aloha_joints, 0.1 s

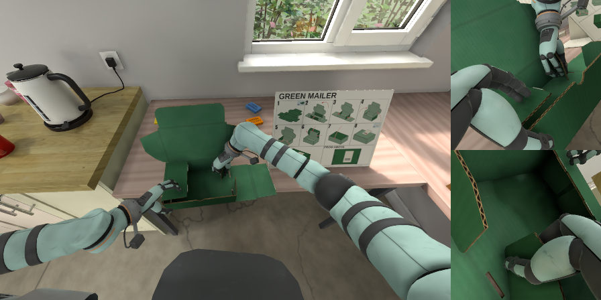R joints 57 14 -50 67 104 -90 -40, 451 46 842, 7 -4 -100, -41 91 -6, 0, tips 22 34 104, 16 41 105, 4 42 103. L joints 1 78 -45 143 150 36 -90, 307 187 902, 23 -45 -86, -91 21 -36, 55, tips 13 -6 104, 18 -72 105, 3 -76 105. Torso joints 283. Base. Head 4 46. Camera 110 7 1406, 63 5 -78, 7 -100 -1
[0.020, 1.366, -0.789, 2.489, 2.625, 0.636, -1.575, 0.68, 0.013, -0.006, 0.104, 0.018, -0.072, 0.105, 0.003, -0.076, 0.105, 0.995, 0.240, -0.871, 1.178, 1.809, -1.563, -0.705, 0.00, 0.022, 0.034, 0.104, 0.016, 0.041, 0.105, 0.004, 0.042, 0.103, 0.283, 0.000, 0.000, 0.000, 0.073, 0.807]

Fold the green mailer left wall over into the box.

[0.233, 1.501, -0.941, 2.467, 2.828, 0.493, -1.563, 0.73, 0.013, -0.004, 0.104, 0.018, -0.076, 0.105, 0.003, -0.075, 0.104, 0.983, 0.229, -0.871, 1.145, 1.794, -1.548, -0.737, 0.00, 0.014, 0.046, 0.099, 0.017, 0.034, 0.101, 0.004, 0.042, 0.103, 0.282, 0.000, 0.000, 0.000, 0.073, 0.807]
